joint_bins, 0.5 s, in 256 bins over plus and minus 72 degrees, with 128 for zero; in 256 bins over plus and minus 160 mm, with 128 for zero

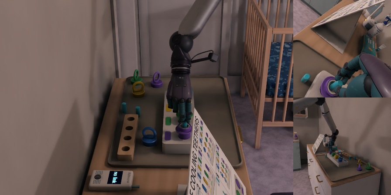R joints 1 64 17 81 39 35 -112, 570 203 119, 0 0 -100, 9 100 0, 7, tips 14 34 124, 24 56 126, 6 56 125, -10 42 56, -22 42 51. Torso joints 892. Base. Camera 665 1368 839, 2 -87 -48, -100 0 -4

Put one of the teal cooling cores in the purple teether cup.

128 131 129 127 128 127 127 0 129 128 129 128 126 127 128 128 129 128 128 128 128 128 128 128 128 128 128
